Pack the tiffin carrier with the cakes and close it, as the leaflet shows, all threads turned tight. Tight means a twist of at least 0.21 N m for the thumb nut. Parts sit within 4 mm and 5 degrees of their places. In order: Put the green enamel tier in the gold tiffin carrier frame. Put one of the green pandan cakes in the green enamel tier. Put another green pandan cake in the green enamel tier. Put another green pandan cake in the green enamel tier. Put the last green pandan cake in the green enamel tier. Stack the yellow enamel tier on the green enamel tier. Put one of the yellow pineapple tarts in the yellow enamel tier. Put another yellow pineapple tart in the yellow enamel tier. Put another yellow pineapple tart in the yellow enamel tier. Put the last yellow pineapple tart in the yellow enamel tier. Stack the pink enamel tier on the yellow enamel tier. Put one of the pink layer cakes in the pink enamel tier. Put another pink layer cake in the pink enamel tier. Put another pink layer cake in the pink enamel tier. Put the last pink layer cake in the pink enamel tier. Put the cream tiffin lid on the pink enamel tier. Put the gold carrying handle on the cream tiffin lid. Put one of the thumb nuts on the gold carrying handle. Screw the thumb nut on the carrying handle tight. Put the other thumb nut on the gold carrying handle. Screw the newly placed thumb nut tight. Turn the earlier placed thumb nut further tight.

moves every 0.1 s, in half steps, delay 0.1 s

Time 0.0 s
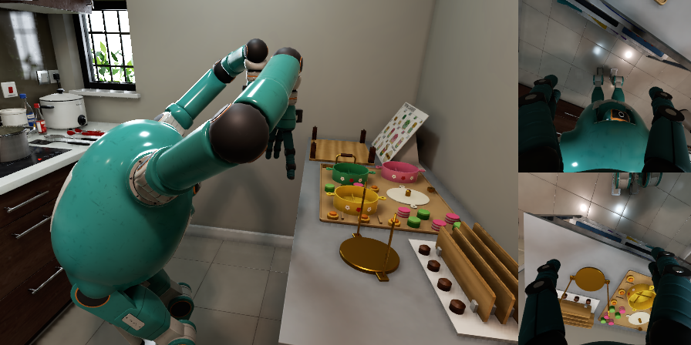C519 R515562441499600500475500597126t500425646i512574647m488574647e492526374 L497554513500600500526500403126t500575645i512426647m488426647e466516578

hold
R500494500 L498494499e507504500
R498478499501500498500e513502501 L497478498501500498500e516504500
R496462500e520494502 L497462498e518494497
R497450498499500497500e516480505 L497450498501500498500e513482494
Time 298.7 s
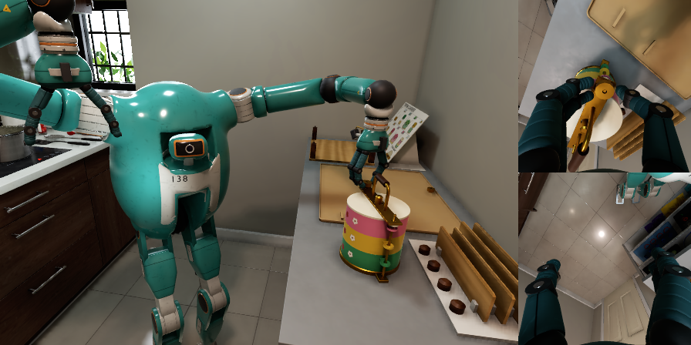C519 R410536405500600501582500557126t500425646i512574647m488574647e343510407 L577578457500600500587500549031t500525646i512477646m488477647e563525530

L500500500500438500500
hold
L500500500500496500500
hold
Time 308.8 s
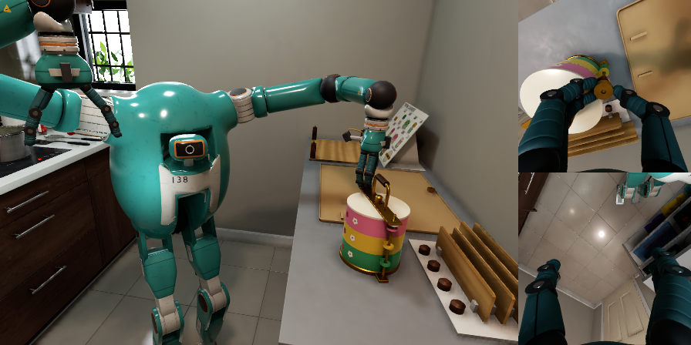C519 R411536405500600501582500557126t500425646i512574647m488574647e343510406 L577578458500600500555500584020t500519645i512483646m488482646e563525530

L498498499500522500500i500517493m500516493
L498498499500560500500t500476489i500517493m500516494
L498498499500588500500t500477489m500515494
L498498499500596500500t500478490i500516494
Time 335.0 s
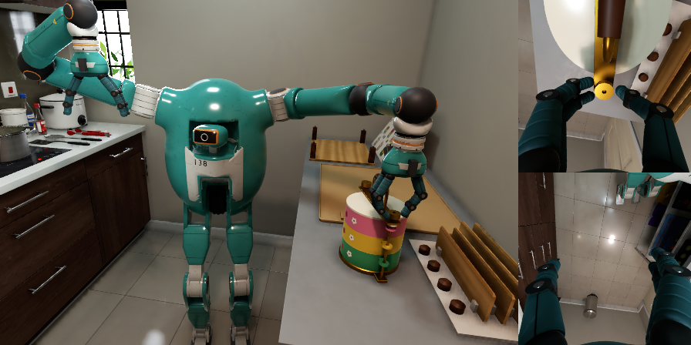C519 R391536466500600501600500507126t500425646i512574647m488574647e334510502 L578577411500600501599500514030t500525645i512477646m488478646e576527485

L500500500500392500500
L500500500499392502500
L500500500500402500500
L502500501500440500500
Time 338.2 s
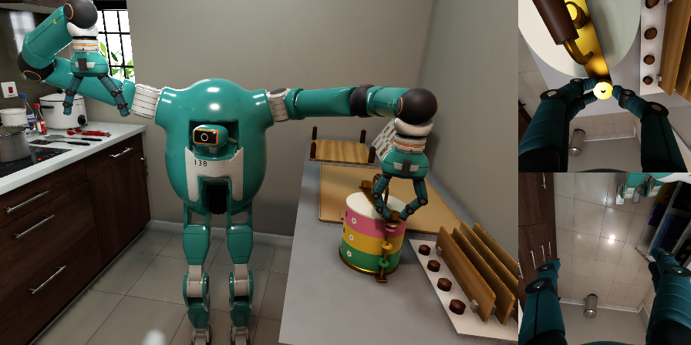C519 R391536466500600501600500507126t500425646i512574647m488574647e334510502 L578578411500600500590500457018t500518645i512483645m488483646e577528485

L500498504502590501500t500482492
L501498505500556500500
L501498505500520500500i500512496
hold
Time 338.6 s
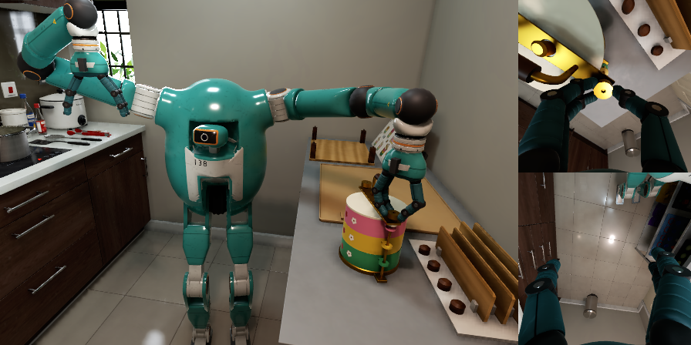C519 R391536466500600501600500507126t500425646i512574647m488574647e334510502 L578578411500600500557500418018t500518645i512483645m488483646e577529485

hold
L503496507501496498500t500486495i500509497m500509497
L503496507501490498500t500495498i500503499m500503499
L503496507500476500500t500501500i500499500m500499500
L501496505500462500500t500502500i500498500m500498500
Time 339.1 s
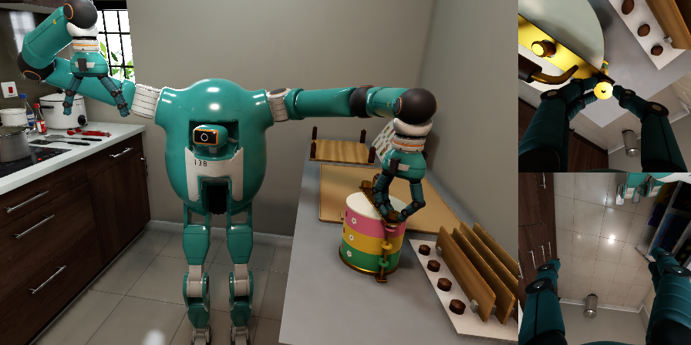C519 R391537466500600501600500507126t500425646i512574647m488574647e334510502 L578578411500600500558500419019t500519645i512483646m488483646e577528485

L501496505500432500500t500502500i500496500m500497500e501490503
L501500503500406500500t500502500m500497500
L500500500500396500500
L500502500500394500500t500501499
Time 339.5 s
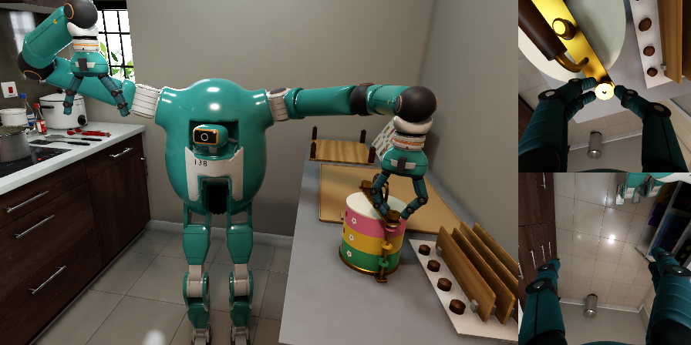C519 R391536466500600501600500507126t500425646i512574647m488574647e334510502 L578577412500600500589500455025t500522646i512480646m488480646e577527486

L500500500500392500500i500499500m500499500
L500498500500394500500t500501500i500498501m500499500
L500498500500394500500t500501501m500498501
L500500500500392500500t500501501
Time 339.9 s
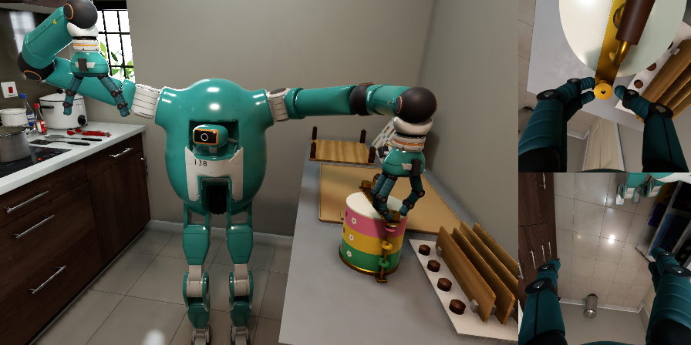C519 R391537466500600501600500507126t500425646i512574647m488574647e334510502 L578577412500600501594500533028t500523645i512479646m488478646e577527485

L500500500500392500500t500501500i500499500m500499500
L500500500498400499500
L500500500498438499500
hold
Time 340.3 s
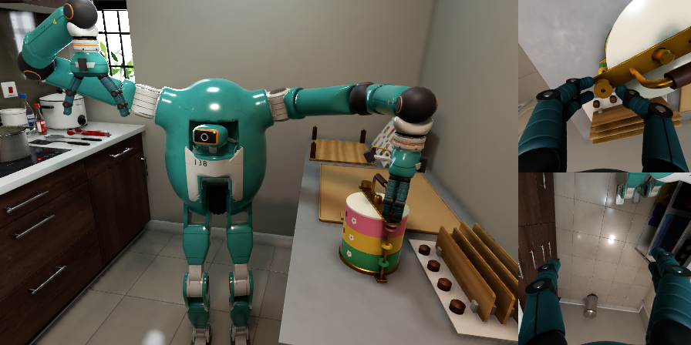C519 R391536466500600501600500507126t500425646i512574647m488574647e334510502 L578577412500600501542499591030t500524645i512477646m488477646e576527485

hold
L500500500500500500500
hold
Lt500496500i500504500m500504500
hold
Lt500496500i500505500m500504500
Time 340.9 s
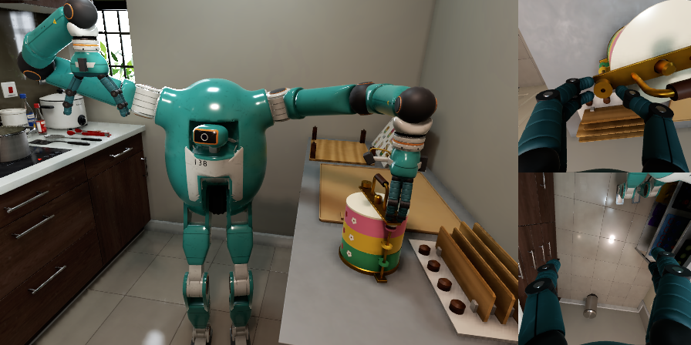C519 R391536466500600501600500507126t500425646i512574647m488574647e334510502 L578577412500600500534500594029t500524645i512477646m488477646e577526485

Lt500499500i500501500m500501500
Lt500492497i500506498m500506498
Lt500480492i500515495m500515495
Lt500471485i500523490m500523490
L500498500t500473486m500521491
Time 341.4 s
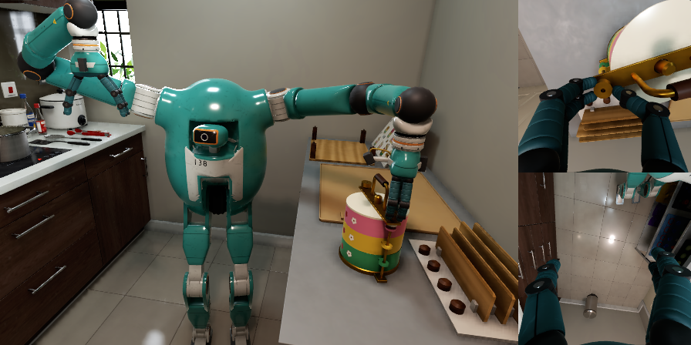C519 R391536466500600501600500507126t500425646i512574647m488574647e334510502 L578577412500600500534499594019t500518644i512482646m488482646e577527485

L500498500500506500500t500475487i500522491m500520492
L500498500500540500500t500478490i500520493m500517494
L500498500500578500500t500484494i500515495m500512496
L499498502502594501500t500486494i500514495m500510496
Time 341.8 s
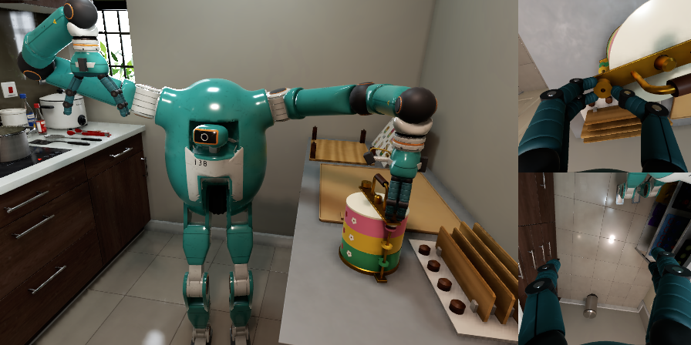C519 R391536466500600501600500507126t500425646i512574647m488574647e334510502 L578577412500600500545500589017t500517644i512482646m488484645e577527485

L499498502502596501500t500487495i500513496m500510497
L499498502500596500500t500485494i500514495m500511496
L498498503500596500500i500515495m500512496
L498500503503598499500t500483493i500516494
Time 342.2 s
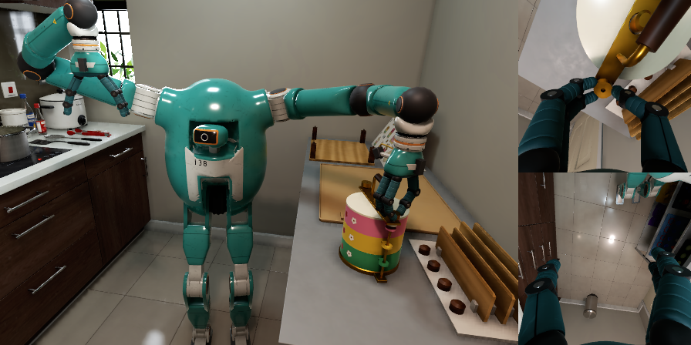C519 R391536466500600501600500507126t500425646i512574647m488574647e334510502 L578577411500600500593500537018t500518645i512482646m488484646e577527485

L498500503503598499500t500484494i500515495
L500498504500596500500t500485494i500514495m500511496
L500498504500596500500t500485494i500512495m500509496e501494503
L500500504501598498500t500486495i500511496m500508497
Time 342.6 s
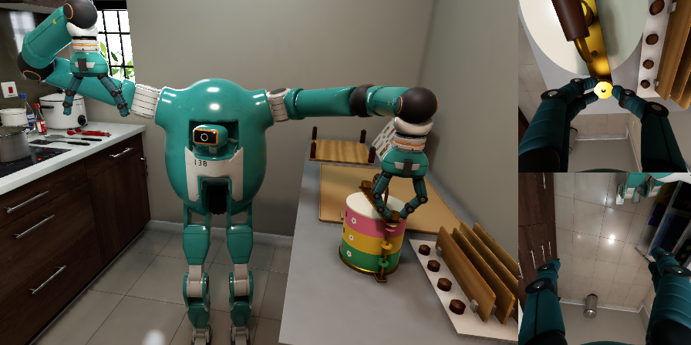C519 R391536466500600501600500507126t500425646i512574647m488574647e334510502 L578577411500600500594500466018t500518645i512483646m488484646e577528485

L501500505503590499500t500487495i500510496m500507497
L501500505502556501500t500488495
Li500509497m500506498
hold
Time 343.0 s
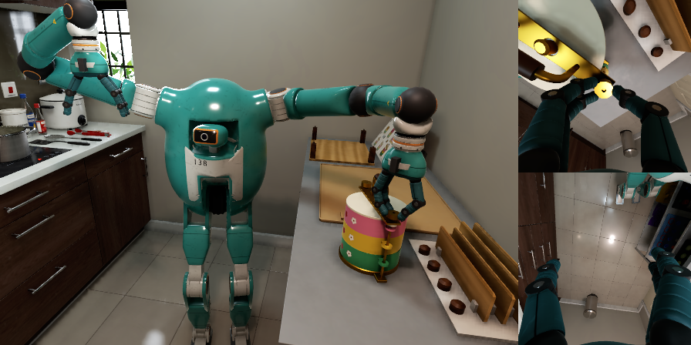C519 R391537466500600501600500507126t500425646i512574647m488574647e334510502 L578577411500600500557500418018t500519645i512483646m488484646e576528485

L502498504501500498500t500487495
Lt500486494i500510496m500507497
Lt500489496i500508497m500506498
L503500507502494501500t500496499i500503499m500502499
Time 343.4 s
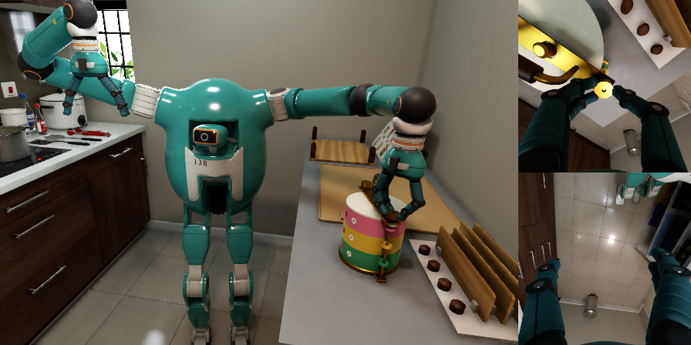C519 R391537466500600501600500507126t500425646i512574647m488574647e334510502 L578577411500600500556500417018t500519645i512483646m488484646e576528485

L503500507502488501500t500501500i500499500m500499500
L502500504500478500500t500502500i500498500m500498500
L502500504501462498500t500503500i500496500m500496500
L502502504501432498500i500496500m500496500
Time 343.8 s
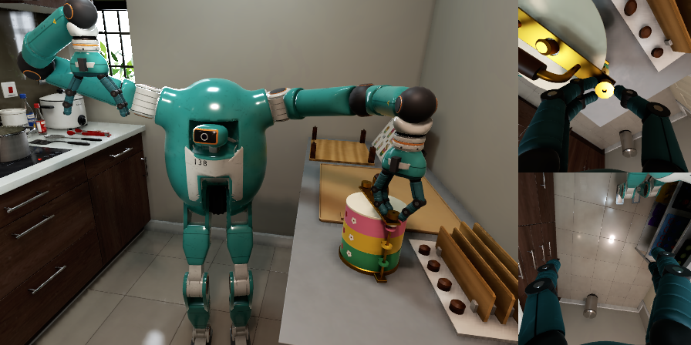C519 R391536466500600501600500507126t500425646i512574647m488574647e334510502 L578577411500600500562500422022t500522646i512482646m488483646e576527485

L500500500500406500500
L500500500500396500500i500498500m500497500
L500500500500394500500t500501500i500498500
L500500500498394499500m500498500
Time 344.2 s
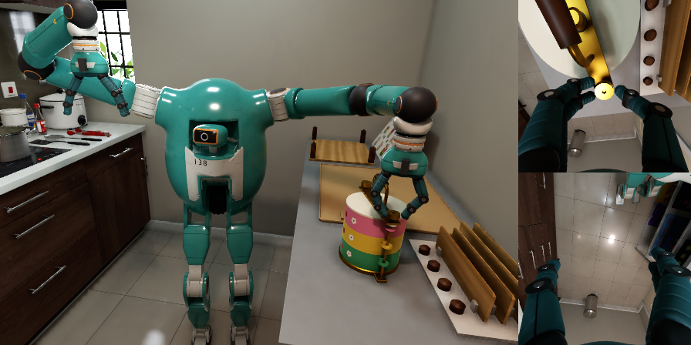C519 R391537466500600501600500507126t500425646i512574647m488574647e334510502 L578577412500600501597500474028t500523646i512478646m488479646e576527485

L500500500498394499500
L500500500500394500500m500499501
L500500500500394500500
L500498500500392500500
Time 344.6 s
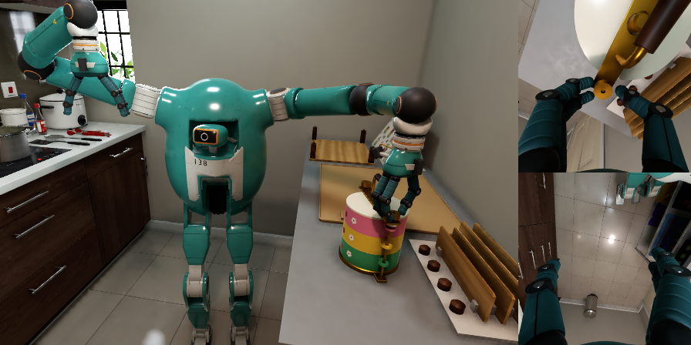C519 R391536466500600501600500507126t500425646i512574647m488574647e334510502 L578577412500600501586499552030t500524646i512477646m488477646e576527485

L500498500498400499500
L500500500498438499500
hold
hold
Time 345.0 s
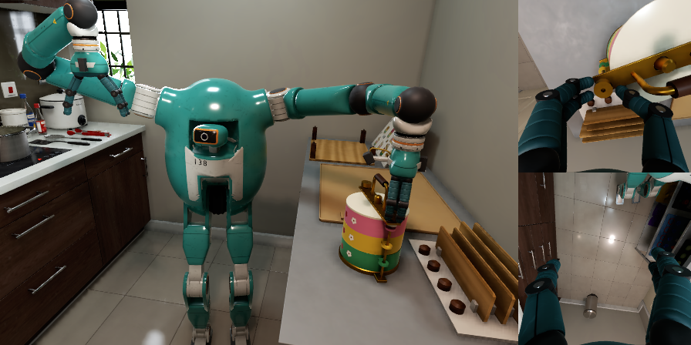C519 R391536466500600501600500507126t500425646i512574647m488574647e334510502 L578577412501600500535499594030t500524646i512477646m488477647e576527485

hold
Lt500495500i500504500m500506500
hold
Lt500495500i500504500
Lt500499500i500500501m500501500
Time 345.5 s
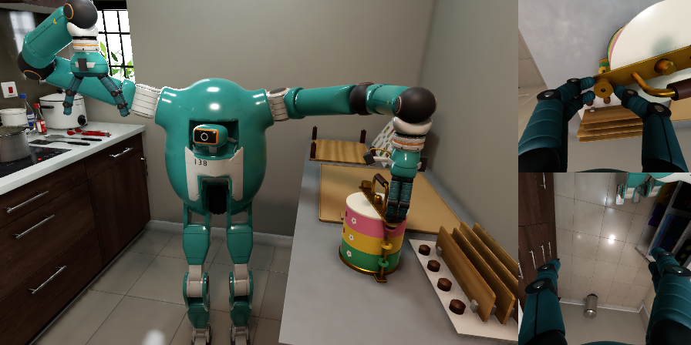C519 R391536466500600501600500507126t500425646i512574647m488574647e334510502 L578577412501600500534500594024t500521646i512479646m488480647e576527485

Lt500493498i500505499m500505498
Lt500486495i500511497m500511496
L500500500500522500500t500483493i500514495m500514495
L500500500502560501500t500486494i500511496m500511496
L500498500502586501500t500487495m500510497
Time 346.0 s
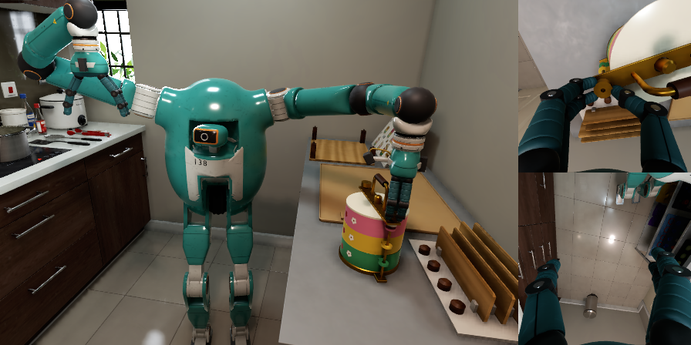C519 R391536466500600501600500507126t500425646i512574647m488574647e334510502 L578577412501600500540500592017t500517645i512482646m488484646e577527485

L499498502500596500500t500490496i500508497m500509497
L499498502500596500500t500491497i500507498m500508498
L499498502502598501500t500492497m500507498
L499498502502598501500i500506498e500496500
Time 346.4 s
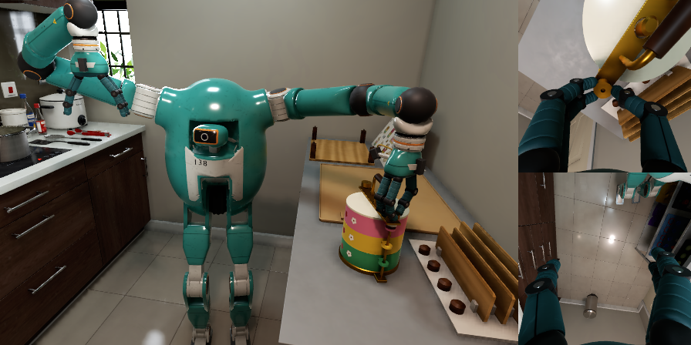C519 R391536466500600501600500507126t500425646i512574647m488574647e334510502 L578577411500600500589500546017t500517645i512482646m488484646e577527485

L498500503500596500500t500493497i500505498m500506498
L498500503500598500500t500493498i500504499
L498498503502598501500t500494498i500503499
L500498504503596499500t500492497i500504499
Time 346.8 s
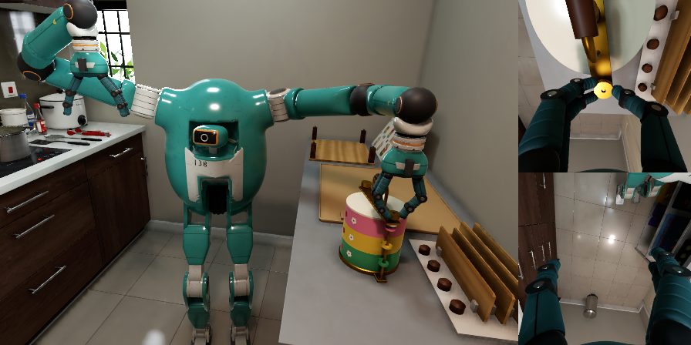C519 R391536466500600501600500507126t500425646i512574647m488574647e334510502 L578577411500600500596500474018t500518645i512482646m488484646e577527485

L500500504501596498500t500492497i500503499
L500500504500574500500
L501498505500536500500t500493498m500504499
hold
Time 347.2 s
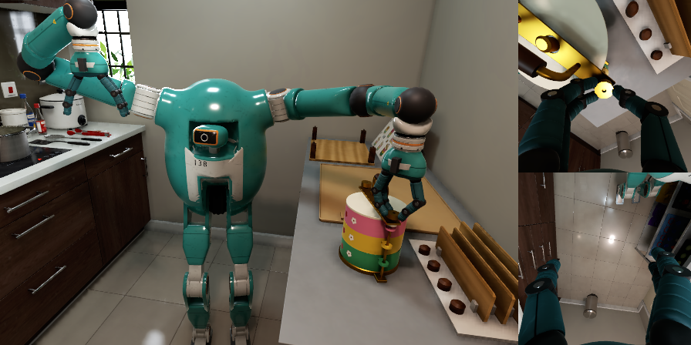C519 R391536466500600501600500507126t500425646i512574647m488574647e334510502 L578577411500600500560500420018t500519645i512483646m488485646e577528485

Li500502500m500503499
L502500504i500501500
Lt500493498
Lt500494498m500502499
Lt500497499i500501500m500501500
L501500505502494501500t500500499i500501500m500501500
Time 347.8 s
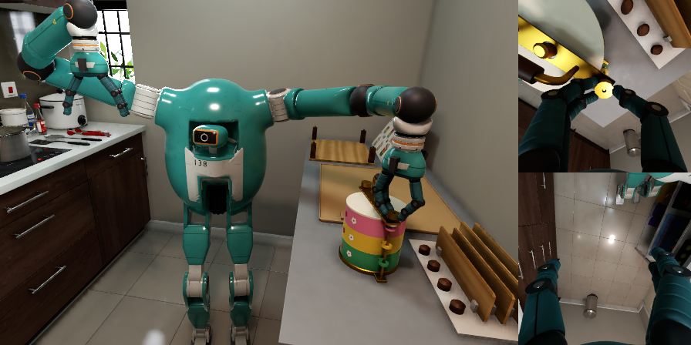C519 R391536466500600501600500507126t500425646i512574647m488574647e334510502 L578577411500600500556500417019t500519646i512483646m488484646e577528485

L500500504502484501500t500502500i500498500m500499500
L501502503500470500500t500502500i500497500m500497500
L502502501500448500500t500503500i500495500m500496500
L502500501500418500500t500503500i500495500m500494500
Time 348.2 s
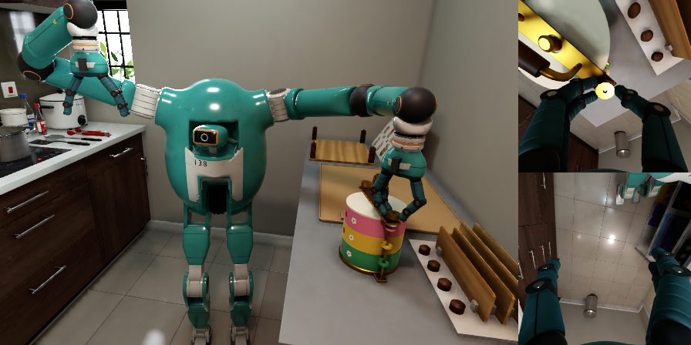C519 R391536466500600501600500507126t500425646i512574647m488574647e334510502 L578577412500600500569500428024t500522646i512481646m488482647e577528485

L500500500500400500500t500503499m500495500
L500500500500394500500t500501500
L500500500500392500500
L500500500501394498500
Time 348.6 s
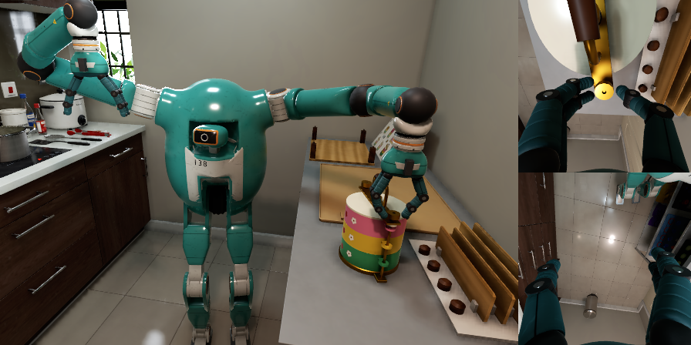C519 R391536466500600501600500507126t500425646i512574647m488574647e334510502 L578577412500600500600500494031t500525646i512477646m488477647e577528485

L500500500501392498500
L500500500498392499500e499490502
L500498500498394499500
L500498500500394500500
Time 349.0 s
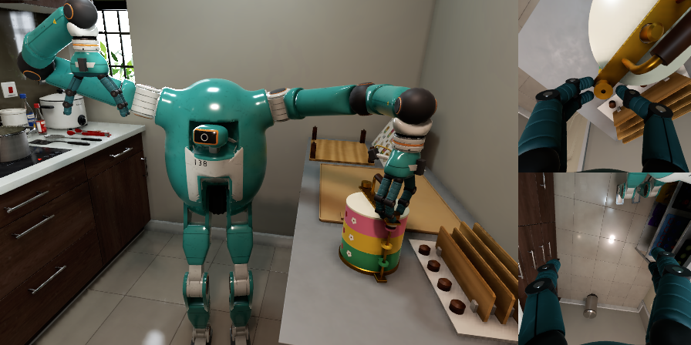C519 R391536466500600501600500507126t500425646i512574647m488574647e334510502 L578577412500600500573499568031t500525646i512477646m488477647e577527485

L500504500500418500500
L500500500500460500500
L500498500
hold
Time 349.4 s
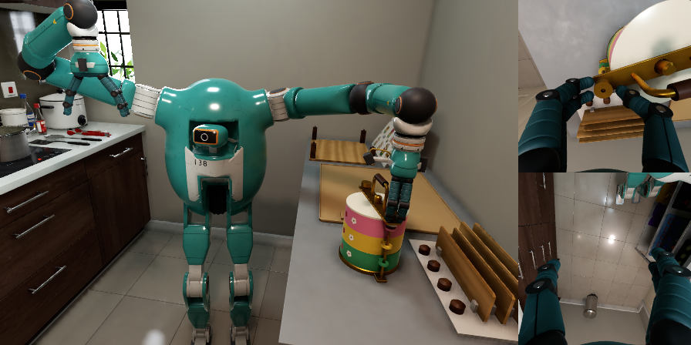C519 R391537466500600501600500507126t500425646i512574647m488574647e334510502 L578577412500600501534499594031t500525646i512477646m488477647e576526485

L500500500500500500500
Lt500494500i500505500m500505500
hold
Lt500494500m500505500
Lt500496498m500503499
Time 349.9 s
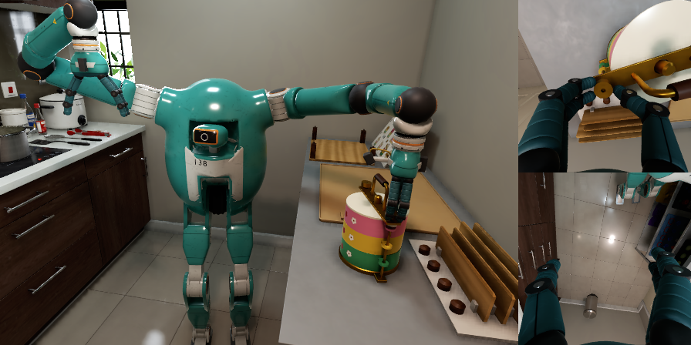C519 R391536466500600501600500507126t500425646i512574647m488574647e334510502 L578577412500600501534499594023t500520646i512480646m488480647e576526485

Lt500490496i500507498m500508497
Lt500485494i500511496m500512496
L500500500500522500500
L500500500500560500500t500486494i500510496m500511496
L500498500500588500500t500487495
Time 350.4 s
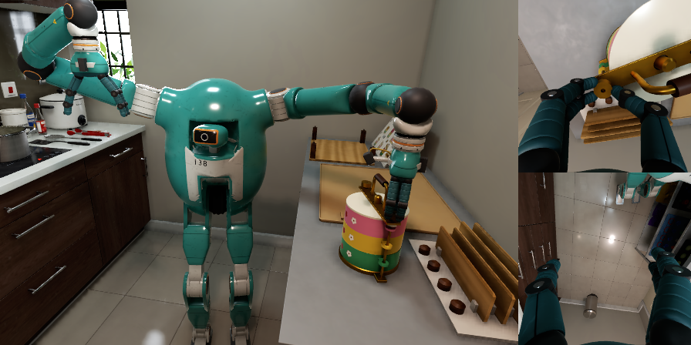C519 R391536466500600501600500507126t500425646i512574647m488574647e334510502 L578577412500600501546499589017t500517645i512483646m488483646e576526485

L500498500500596500500i500509497m500510497
L497498501500596500500t500488495m500509497
L497498501500596500500
L497498501502598501500
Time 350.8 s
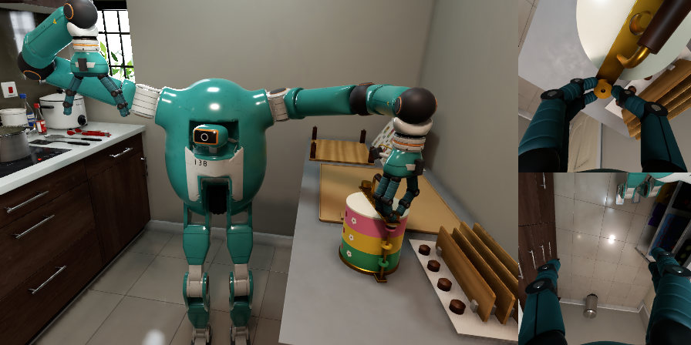C519 R391536466500600501600500507126t500425646i512574647m488574647e334510502 L578577411501600500593499537017t500517645i512483646m488483646e577527485

L497498501502598501500i500508498
L498498503502596501500
L498498503500596500500
L498500503500598500500t500489496i500507497
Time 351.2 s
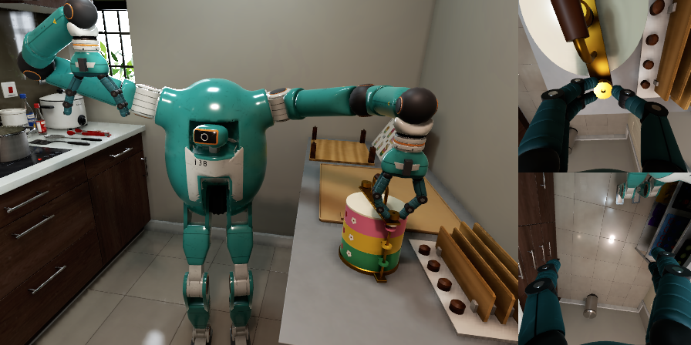C519 R391536466500600501600500507126t500425646i512574647m488574647e334510502 L578577411500600500594500466017t500518645i512483646m488483646e577528485

L500498504500596500500
L500498504503574499500t500489496m500507497
L500498504503536499500t500489496i500505498m500507498
L500498504500510500500m500506498
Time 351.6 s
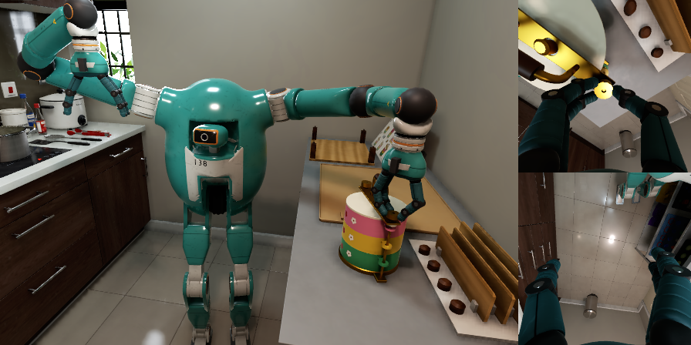C519 R391536466500600501600500507126t500425646i512574647m488574647e334510502 L578577411500600501558500418018t500518645i512484646m488483646e577528485

hold
hold
L500500504502494501500t500494498i500503499m500503499
L500500504502488501500t500499500i500500501m500501500
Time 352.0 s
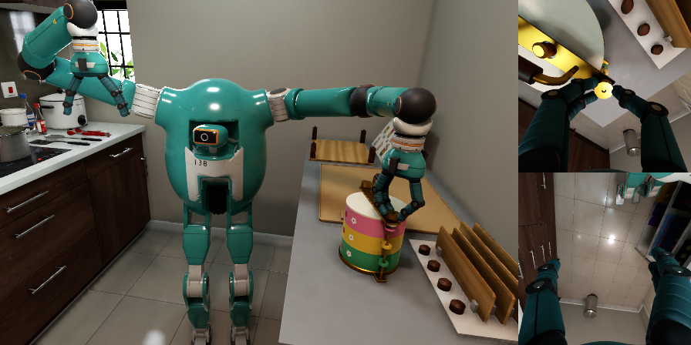C519 R391536466500600501600500507126t500425646i512574647m488574647e334510502 L578577411500600500556500417018t500518645i512484646m488483646e577528485

L500500504501478498500t500501500i500498500m500498500
L501500503501464498500t500502500i500497500m500497500
L501500503500434500500t500503500i500495500m500495500
L501500503500406500500t500503499i500496500
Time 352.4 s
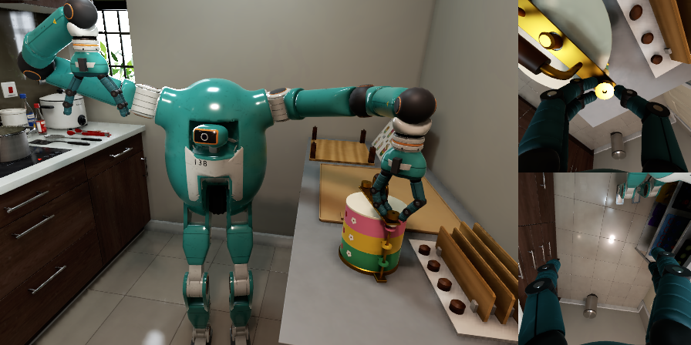C519 R391536466500600501600500507126t500425646i512574647m488574647e334510502 L578577412500600501573500432023t500522646i512482646m488481646e577528485

L502500501500394500500
L500500500500394500500e499490502
L498500499498394499500t500501500i500499500m500499500
L500498500498392499500i500498500m500499500
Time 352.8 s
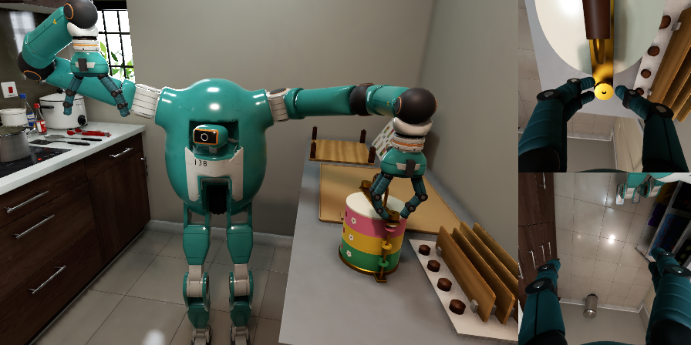C519 R391537466500600501600500507126t500425646i512574647m488574647e334510502 L578578412500600501600500504029t500524645i512479646m488478646e577527485

L500498500500392500500
L502500501500394500500m500499500
L500500500500394500500
L500500500498400499500
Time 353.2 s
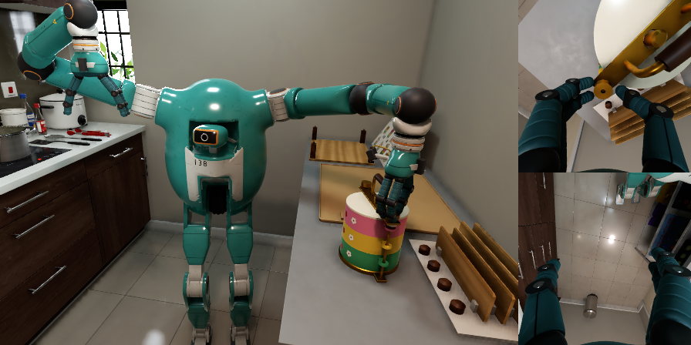C519 R391536466500600501600500507126t500425646i512574647m488574647e334510502 L578577412500600501566499575030t500524645i512477646m488477646e577526485

L500500500500438500500
L500500500500478500500
hold
hold
